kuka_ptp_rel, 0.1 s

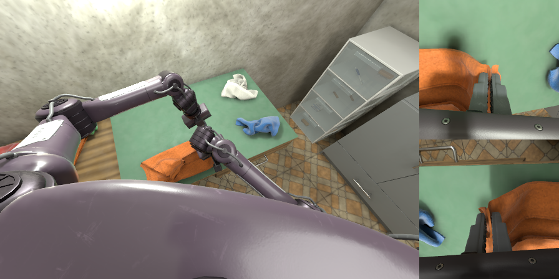R joints 16 6 -58 99 -11 -106 31, 388 24 107, 24 -23 -94, -54 78 -33, 7. L joints 56 39 -72 89 -66 -17 -19, 507 105 107, 12 -30 -95, 54 -78 32, 4. Torso joints 798. Base. Head 10 62. Camera 119 13 729, 46 8 -88, 17 -99 0

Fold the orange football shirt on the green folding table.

R: PTP_REL {A1 0.08, A2 -0.06, A3 -0.09, A4 -0.02, A5 -0.02, A6 -0.16, A7 0.04}
R: GRIP(8.0)
L: PTP_REL {A1 0.01, A2 0.06, A3 0.01, A4 0.09, A5 -0.05, A6 0.00, A7 0.05}
L: GRIP(1.0)
